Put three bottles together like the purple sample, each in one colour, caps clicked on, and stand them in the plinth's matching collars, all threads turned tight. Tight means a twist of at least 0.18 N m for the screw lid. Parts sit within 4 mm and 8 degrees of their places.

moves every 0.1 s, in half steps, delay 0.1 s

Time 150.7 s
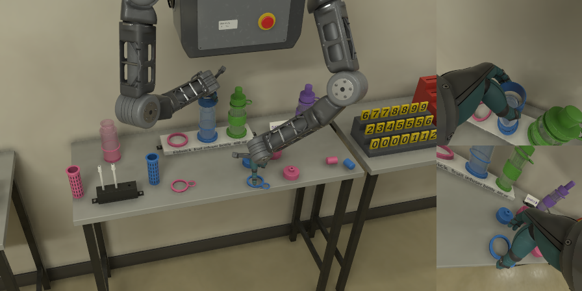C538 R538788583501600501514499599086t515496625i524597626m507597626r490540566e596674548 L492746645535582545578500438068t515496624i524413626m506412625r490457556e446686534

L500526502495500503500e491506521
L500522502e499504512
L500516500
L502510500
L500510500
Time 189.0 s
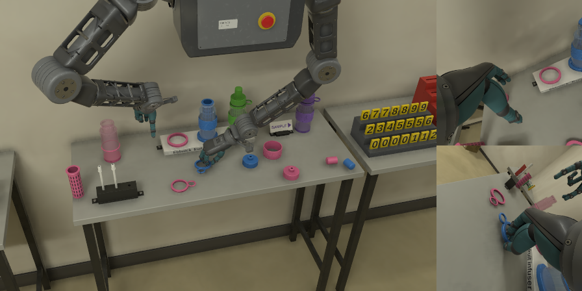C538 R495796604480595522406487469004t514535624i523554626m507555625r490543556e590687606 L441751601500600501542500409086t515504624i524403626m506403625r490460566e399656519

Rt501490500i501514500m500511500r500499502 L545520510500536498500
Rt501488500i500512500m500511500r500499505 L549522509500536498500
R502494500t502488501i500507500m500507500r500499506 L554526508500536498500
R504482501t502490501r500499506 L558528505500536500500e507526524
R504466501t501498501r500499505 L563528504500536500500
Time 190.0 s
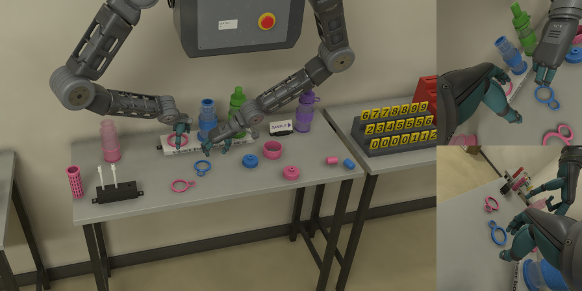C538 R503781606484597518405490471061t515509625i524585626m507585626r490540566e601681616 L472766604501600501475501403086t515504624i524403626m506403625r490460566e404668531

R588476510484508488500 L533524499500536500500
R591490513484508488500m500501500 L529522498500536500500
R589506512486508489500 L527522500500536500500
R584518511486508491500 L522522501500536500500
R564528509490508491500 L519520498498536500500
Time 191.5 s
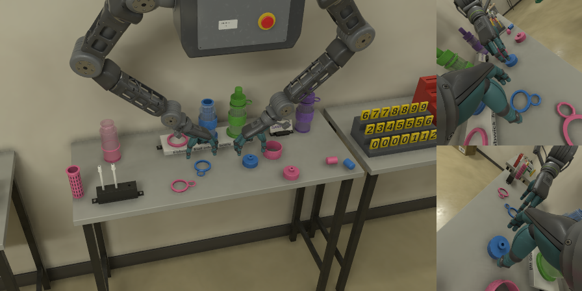C538 R535783609499600501402499482080t514499624i524594626m506594625r490540566e617667627 L489784603501600501404501471086t515504624i524403626m506403625r490460566e402671581

L506524501500520500500
L504516499498510500500
L502506500
hold
hold
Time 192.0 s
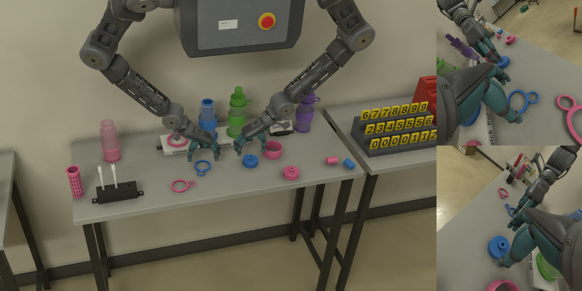C538 R535783609499600501402499482080t514499624i524594626m506594625r490540566e617667627 L490788603501600500402501483086t515504624i524403626m506403625r490460566e408671592

hold
L500508500500502500500t500498500m500502500
L498518500t500493501i500502500m500504500r500500498
L500526502500500498500t500495500i500504500m500505500r500500501
L500532502r500500501
L500530500i500503499
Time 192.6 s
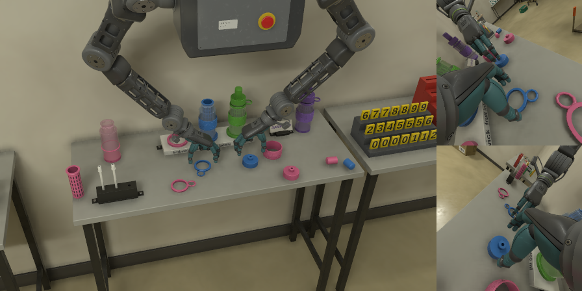C538 R535783609499600501402499482080t514499624i524594626m506594625r490540566e617667627 L490791604501600500401501483078t515499625i524405626m506406625r490460565e410672592

L500522500t500497500i500501500m500503500r500500499
L499512498t500496500i500503500m500505500r500500499
L500504500500502500500t500496500i500505500m500505500r499500500
Lt500495500m500505500r500500501
Lt500495500i500504500m500505500
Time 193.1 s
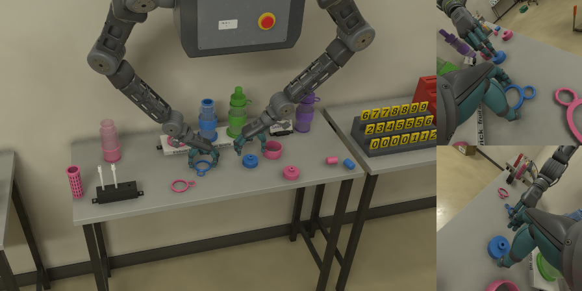C538 R535783609499600501402499482080t514499624i524594626m506594625r490540566e617667627 L490796604502600500401502484071t515497624i524410625m506412625r490460566e414675592

L498504500500498500500t500495500i500505500m500505500
Lt500495500i500505500m500505500
Lt500499500i500505500m500505500
Li500505500m500505500
Li500505500m501500500
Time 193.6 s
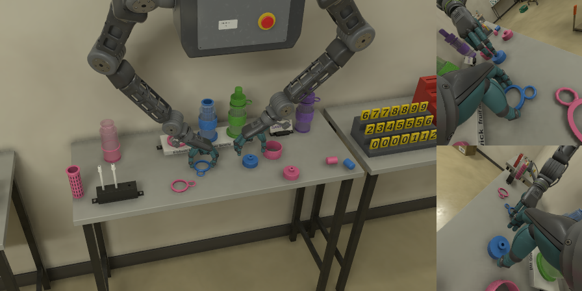C538 R535783609499600501402499482080t514499624i524594626m506594625r490540566e617667627 L490796604502600500401502483062t515495624i524418625m506418625r490460566e414675592

Li500505500m500499500
Lt500495500i500501500m500501500
Lt500491501i500502500m500504500r500500498
Lt500489501i499503500m500505500r500500497
L499500498t500489500i499504499r500500497
L499488498i499505500r500500497
L500470500500498498500m500505499r500500497
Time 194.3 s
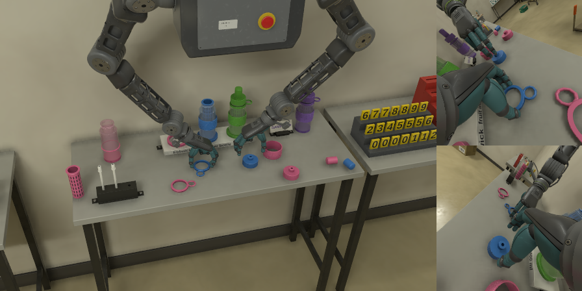C538 R535783609499600501402499482080t514499624i524594626m506594625r490540566e617667627 L490796604501600500401501483060t515494625i523419625m506419625r490460564e414675592

L500446508500486498500
L501430513500474500500r500500497
L501428515500468500500
L500432518500466500500i500505499r500499497
L500436518500464500500
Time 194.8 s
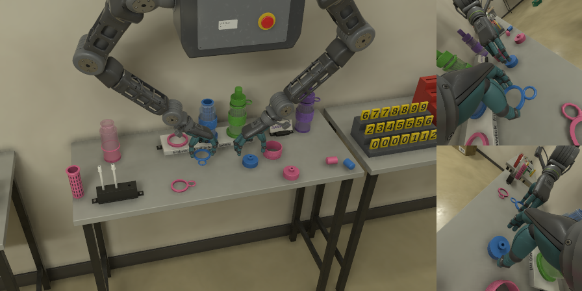C538 R535783609499600501402499482080t514499624i524594626m506594625r490540566e617667627 L490781606502600500405502467059t515494624i523419626m506419625r490460559e403671583

L500438518500464500500e477496439
L500440518500464500500r500499498
L501440523500464498500
L501442521500464498500
L501444521500464500500
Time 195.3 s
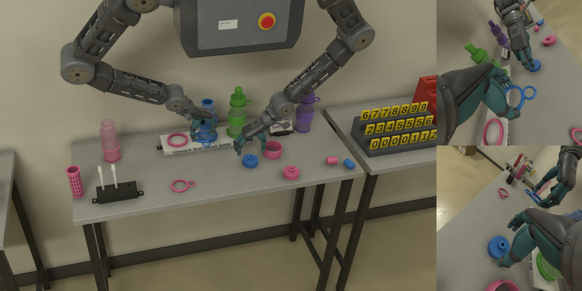C538 R535783609499600501402499482080t514499624i524594626m506594625r490540566e617667627 L490763612503600500424502435059t515494624i524420625m506419625r490458556e397670564

L503448523500464500500
L504448526500464500500
L506450528500464500500
L505452530500464500500
L505458534500464500500
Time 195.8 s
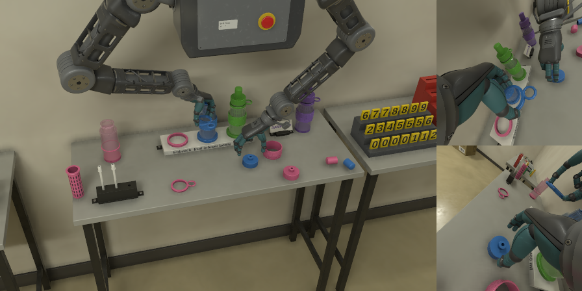C538 R535783609499600501402499482080t514499624i524594626m506594625r490540566e617667627 L490750618503600500448502415059t515494624i524420625m506419625r490458556e399672557

L506462538500464500500
L507466541500464500500e532524505
L508474539500464500500e535524508
L506480538502464500500
L507486532502464500500
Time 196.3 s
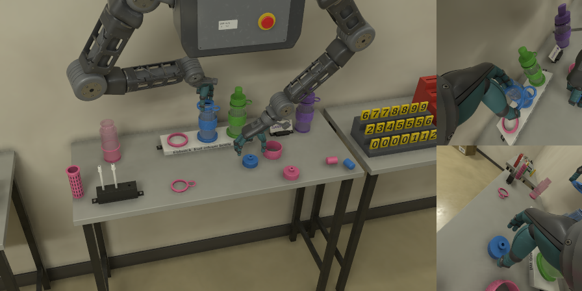C538 R535783609499600501402499482080t514499624i524594626m506594625r490540566e617667627 L492740628503600501480501402059t515494624i524420625m506419625r490458556e407678557

L505492530500464500500
L504496528500466502500t502490500r499499500
L502498525500466502500
L501500523500464502500
L501504521501464502500
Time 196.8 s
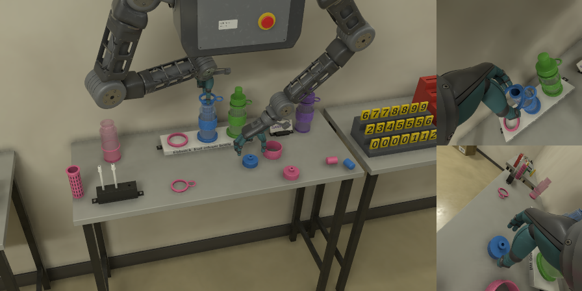C538 R535783609499600501402499482080t514499624i524594626m506594625r490540566e617667627 L493738636502600501513501401059t516494624i524420625m506420625r489457556e420685557

L501506521501464502500e547516509
L499508520500464500500t499490500
L499510522500464500500
L502516519500466502500
L502520517500470502500
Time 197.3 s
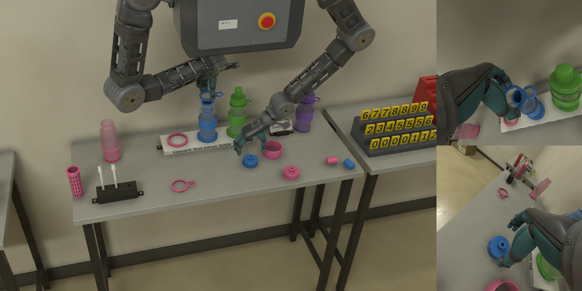C538 R535783609499600501402499482080t514499624i524594626m506594625r490540566e617667627 L492740642501600502546501411059t516494624i524420625m506420625r489457556e434689559

L499522512500478500500
L499522506500488500500
L500514502
hold
hold
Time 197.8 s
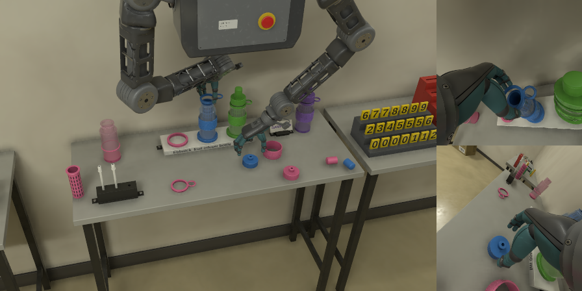C538 R535783609499600501402499482080t514499624i524594626m506594625r490540566e617667627 L493745645500600501561501421059t515494624i524420625m506420625r489457556e441690560

L500500500
hold
L500504502
L497508503498502501500
L497510505498504501500
L499510504498504500500
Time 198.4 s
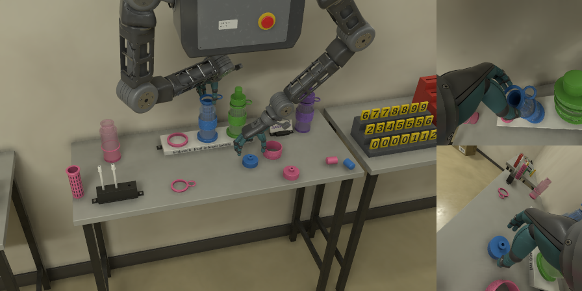C538 R535783609499600501402499482080t514499624i524594626m506594625r490540566e617667627 L492746645500600501560501420059t515494624i524420625m506420625r489457556e441690561

L500506502
hold
hold
hold
L500502500
L500504500
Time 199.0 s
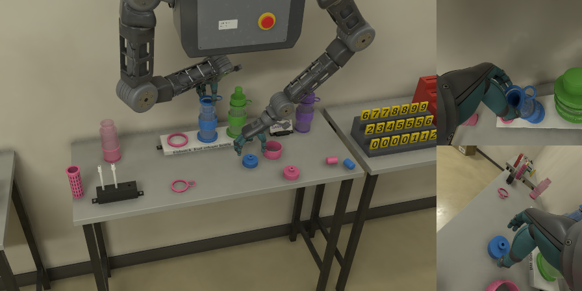C538 R535783609499600501402499482080t514499624i524594626m506594625r490540566e617667627 L492747646500600500559500419059t515494624i524420625m506420625r489457556e441690561

L500506500
L500508500
L500510500
L500512500
L500508500
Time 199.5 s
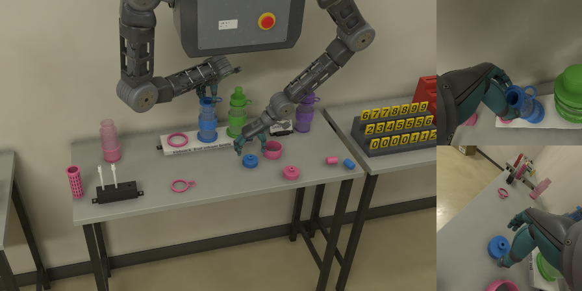C538 R535783609499600501402499482080t514499624i524594626m506594625r490540566e617667627 L492750646500600500559500419059t515494624i524420625m506420625r489457556e441690561

hold
L500500500
hold
R500502500t501503500i500497500m500497500 L500502500t500487500i500506500m500506499
R500512500t501510501i500496500m500495500r500500499 L500514500t501474497i499512499m500512497r501501502
R498524500t500504500r500500501 L500526500t502460492i498519497m499519495r501501501
R498540500t500504500r500499500 L500528500t503458491i498520496m499519494e498500508
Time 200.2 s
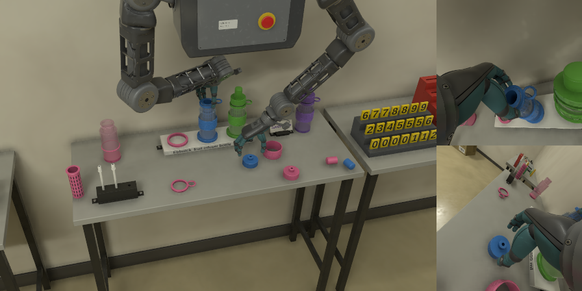C538 R535784609499600501402499482074t515503625i524592626m506592625r490540566e616668627 L492751646500600500559500419058t515493624i524420625m506420625r489457556e442690561

R498548500t500515499i499492500m500492499r500500498 L500522500t502469495i499515498m500515496r500500499
R500540500t500503500i500498500m500497500r500500499 L498514500500502502500t500495500i500502500m501503500
R502528499t500509500i500494500m500493500r500501498 Lt501506500i500495500m501496501r499500500
R502516499500502500500t500508499i500494500m500492500r500501498 Lt501508500i500493500m500494501r500500501
Rt501511498i500492499m500492499r500500497 L499508496t501509500i500492500m500492500
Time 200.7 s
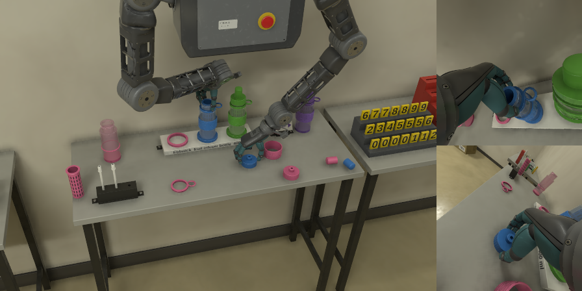C538 R535795609499600501402499482058t515513625i523586626m506585625r490540565e610673624 L492755646500600500558500419052t515489624i524422625m506422625r490458556e442690563

Rt501513498i500492499m500491499r500500498 L499492494t501516500i500485500m500485500r500501504
Rt501516498i500492500m500490499r500500498 L499476496502500499500t501508500i500494500m500494500r500501505
R500500500t501518498i499492500m500489499 L493460496508504492500t500512499i500488500m500488500r500501505
Rt501519497i499491499m500489498 L487454495512510482500t500503500r500501505
Rt501520497 L480462489516512475500t500501500i499494500
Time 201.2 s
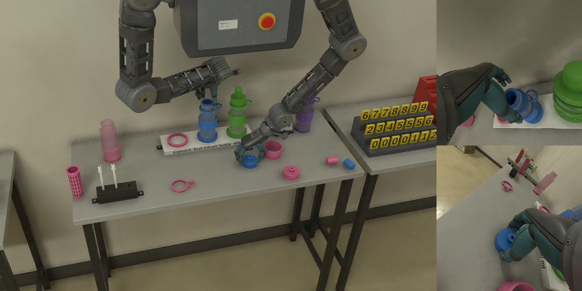C538 R535795609499600501402499482053t515514624i524582626m506582625r490541561e610674623 L492750646503600502557500418083t515505624i524407625m506408625r490459562e439690561

Rt501522496i499490499m500488498r500501499 L479476491517514471500
L478486491517514469500r500500501
R500498500t501524495m500487497 L475490492517514469500r500500501e423468468
R500486500t501525495i499489499r500500499 L473494492517512469500e427464471
R498468501 L473500492516512467500
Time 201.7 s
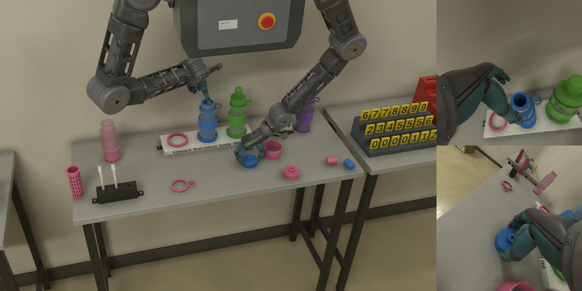C538 R535795609499600501402499483053t515514624i524582625m506582625r490542560e611674623 L487743644529594515546500411090t516506624i523401625m506401625r490460566e420684550

R490442510502508500500t501527495i499487499m500485497r500500499 L471506493514510464500
R477424519504516501500t501528494 L468510495516508465500
R464416524506524499500t502529493i499486498m500484496 L471514493516508467500
R454414532508530500500t502531493r500500499 L475520494514508464500
R450416538508530500500e520496474 L476524497512508464500
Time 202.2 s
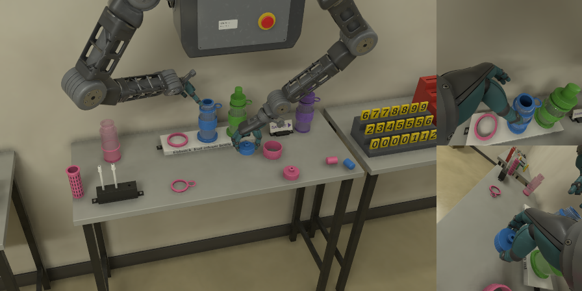C538 R530779613499600504400499494053t515514624i524582625m506582625r490542559e619668621 L480744642559577524538500407090t516506624i523401625m506401625r490460566e407675542

R451418542506526499500t502533492i498485498m500482496 L481528496512508464500
R447420543504518501500 L486534497512508464500
R443422540t503535491i498484498r500501499 L491540494512508464500
R440424546498500501500t503536490m499481495 L497542497512506464500
R440428548494492501500 L504544499510506465500
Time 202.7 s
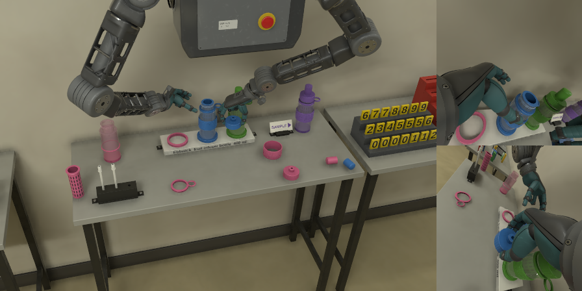C538 R516756624500600508401499514052t515514624i524581625m507582625r490542558e621667621 L476752641582550526531499405090t516506624i523401625m506401625r490460566e415678537

R439438552494488501500t503538489i498482497m499480494r500500499 L527540506508504475500
R432448556494488501500 L548534513506504485500
R433470560494492501500t504540488i498481497m500479494 L558528515502502492500
R435490559494494501500 L552520516t499494500i500505500m500505500
R456508541496496501500 L541514509
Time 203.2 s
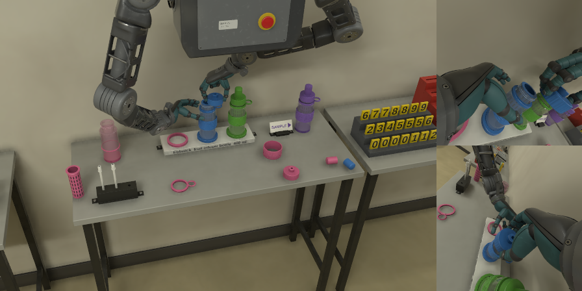C538 R498742638500600503400500505052t515515624i524581625m506581625r490543556e609665639 L485761643592530526527500404090t516506624i523401625m506401625r490460566e430687545

R477518521 L529510507t500494500i500504500m500505500
R493516504 L516506504t500495500i500504500m500505500
Lt500494500i500504500m500505500
Lt500494500i500504500m500505500
Lt500495500i500504500m500505500
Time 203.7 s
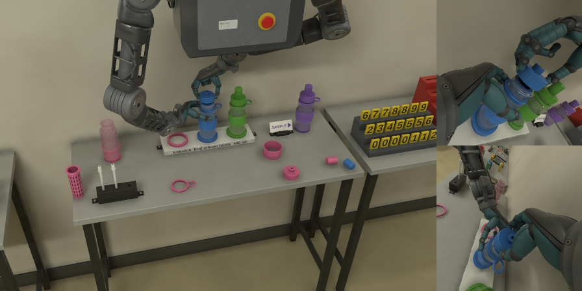C538 R492744644499600501400499504052t516515624i524581625m506581625r490543556e601665643 L492763645592530526527500404073t515497624i523409626m506409625r490460566e434688548

Lt500495500i500504500m500505500
L500500500t500495500i500504500m500505500
Lt500500501i500504500m501500500
Lt500501500i500504500
Lt500491500i500503500m500504500
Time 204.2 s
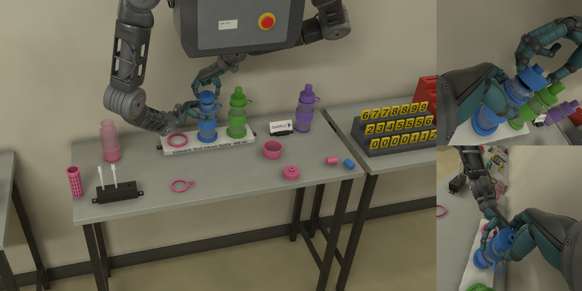C538 R492744644499600501400499504052t516515624i524581625m506581625r490543556e601665643 L492763645592530526527500404065t515494625i523415626m507413625r490460566e434688548

Lt501474497i500509500m499512499r500500497
Lt503460492i499517498m499518496
Rt502540488r500501499 Lt503458490i499519498m499520495r500500497
R500502500 Lt503458489i498521497m500522495r500500497
R501508502502500499500
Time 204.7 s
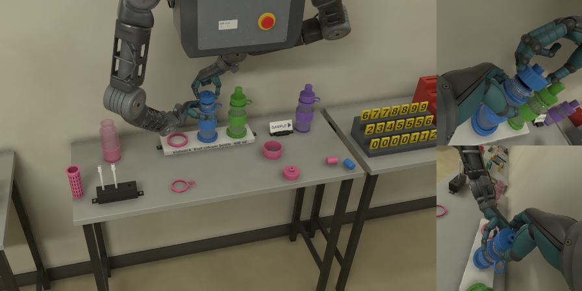C538 R492744644499600501400499504052t515515624i524581625m506581625r490543556e601665643 L492763645592530526527500404060t515490624i524415625m506415625r490460563e434688548

R503514505 Lr500500497
R503514503502500499500 Lr500499497
R500512500
R500510500 Lr500499497
R500510502
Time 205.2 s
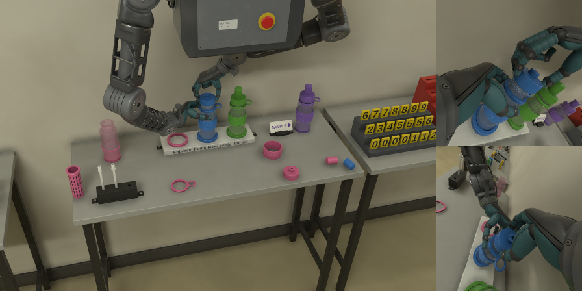C538 R492747644500600503400500504052t515515624i524581625m506581625r490544555e601666642 L492763645592530526527500404060t515490624i523415625m507415625r490459558e434688548

R500512500
R500514500 Lr500499499
hold
hold
hold
hold
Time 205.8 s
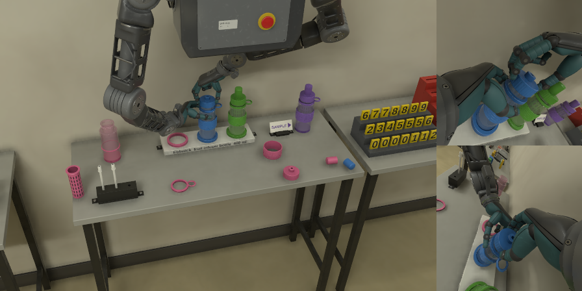C538 R492750645500600503400500503052t515515624i524581625m506581625r490544555e600667642 L492763645592530526527499404060t515490624i523415625m507415625r490457556e434688548

R502502500500510500500t502533491i498484498m500482495
R500504498500522500500t502528494i498487499m500484497
R499504496500542498500t501525495i498489499m500486497
R499504498500560498500t501522496i499490499m500487497
R501504496500574500500t501520496m501488497e494554408
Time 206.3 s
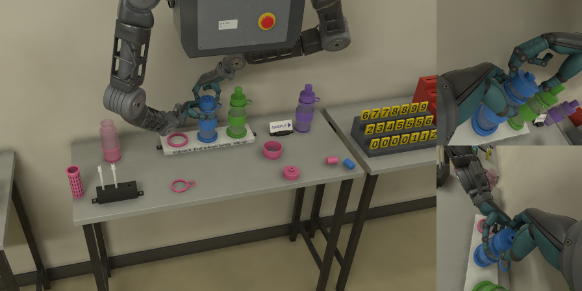C538 R492750644501600503404500526053t515514624i523582625m506582625r490544555e601672635 L492763645592530526527499404060t515490624i523415625m507415625r490457556e434688548

R500504498500580500500t501519497i499491499m501489498
R500504498500582498500t501518497i499492499
R500502498500582498500m500490498
R500502498502582499500t501517498i499493500e440536421
R499502498502584499500
